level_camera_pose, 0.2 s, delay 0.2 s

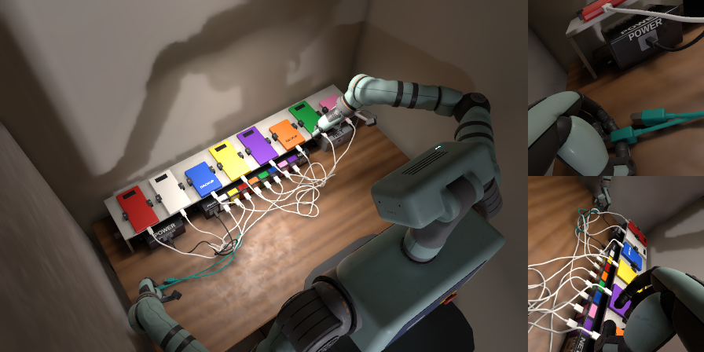R 209 1046 819, -3 100 8, -94 0 -33, 9, tips 15 24 90, 15 56 91, 6 36 62. L -281 1276 413, 25 94 22, 68 -1 -74, 4, tips 15 -27 91, 15 -50 92, 6 -37 62. Base. Camera 2074, 2 84 54, 100 -2 0
R552761455497600508406500467009t500500500i500500500m500500500 L430819353525594522568499426004t500500500i500500500m500500500 B500500500

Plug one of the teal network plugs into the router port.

Rm500500499 L431817352525594522568499426000t502485491i503515490m500500497
